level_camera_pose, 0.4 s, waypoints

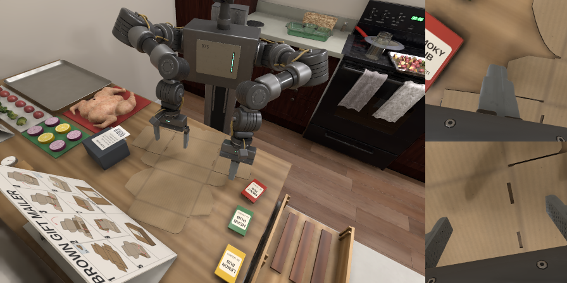R -125 595 581, -4 99 -13, -95 0 31, 110. L 105 597 426, -12 93 -35, -95 0 31, 0. Base. Camera 642, 5 71 70, 100 -6 0
R469649395496599487405500531110 L526649356488593465405500531000 B500500500

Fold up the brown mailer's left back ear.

R469657395 L526654356488593465405500531000
